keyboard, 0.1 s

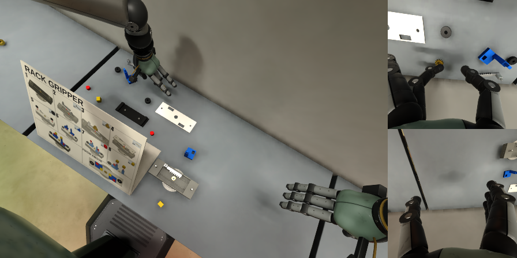R 332 429 -24, -1 100 -1, -86 0 51, 126, tips 0 -75 145, 23 74 147, 0 74 147, -23 74 147. L -104 652 465, 3 100 6, -88 0 48, 34, tips 0 27 145, 23 -103 129, 0 -25 147, -23 -101 130. Base. Camera 1582, 11 93 36, 99 -11 0

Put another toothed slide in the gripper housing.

L> a18 f2 w20 x1
